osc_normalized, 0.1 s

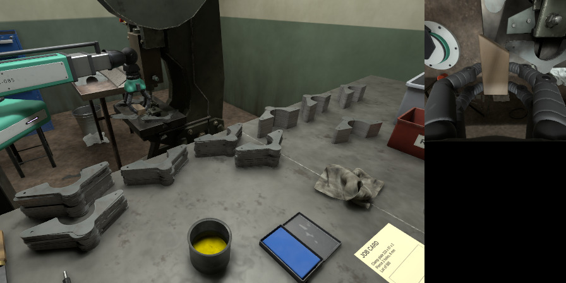R 386 482 763, 0 0 -100, 71 71 1, 35, tips 18 -25 146, 18 26 146, -18 26 146, -18 -26 146. Camera 899 -538 1220, -12 85 -52, 99 14 -1

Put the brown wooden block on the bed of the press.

[0.000, 0.000, -0.062, 0.000, 0.000, 0.000, 0.68, 0.000, 0.000, 0.000, 0.000, 0.000, 0.000, 0.000, 0.000, 0.000, 0.000, 0.000, 0.000]
